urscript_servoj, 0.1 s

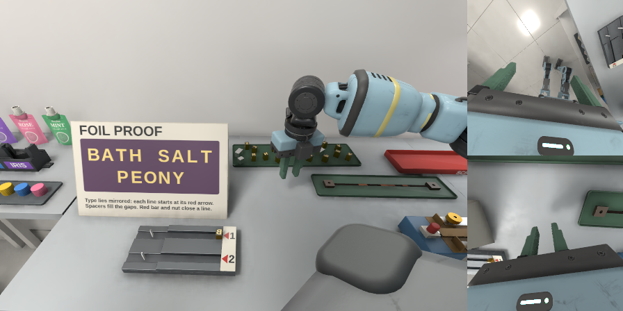R joints 120 82 -87 114 91 -91 57, 427 -440 876, 0 2 -100, -43 -90 -2, 26. L joints 156 48 -86 116 125 -106 74, 380 209 1106, -1 0 -100, 0 -100 0, 110. Torso joints 345. Base. Head -40 38. Camera 201 -56 1258, 60 -51 -61, -64 -76 0
servoj([2.0863, 1.4360, -1.5121, 1.9850, 1.5892, -1.5849, 0.9926]) # right
rq_move(195) # right
servoj([2.7164, 0.8444, -1.4946, 2.0236, 2.1815, -1.8466, 1.2839]) # left
rq_move(0) # left
set_torso([0.345])
set_base([0.000, 0.000, 0.0000])
set_head([-0.7010, 0.6595])

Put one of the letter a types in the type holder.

servoj([2.0607, 1.4722, -1.4902, 1.8324, 1.5795, -1.5846, 1.1227]) # right
set_base([0.000, 0.000, -0.0001])
set_head([-0.6990, 0.6592])
